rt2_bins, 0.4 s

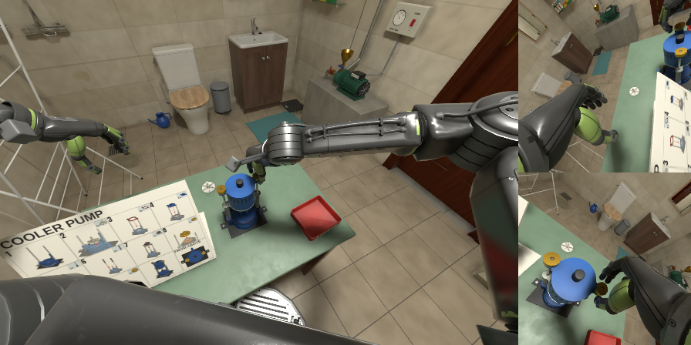R 433 91 241, -1 0 -100, 82 58 -1, 34, tips 15 23 124, 24 71 126, 6 71 126, -10 40 66, -21 39 60. L 334 449 338, -1 -1 -100, -97 25 0, 60, tips 15 -9 125, 21 -85 126, 4 -84 125, -12 -85 122, -27 -87 109. Base. Head 11 50. Camera 98 18 663, 63 12 -77, 19 -98 0

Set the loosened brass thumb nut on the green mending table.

0 128 127 128 128 128 128 165 128 128 128 128 128 128 128 128 128 128 128 128 128 128 128 128 127 128 128 128 128 95 128 128 128 128 128 128 128 128 128 128 128 128 128 128 128 128 128 128 128 128
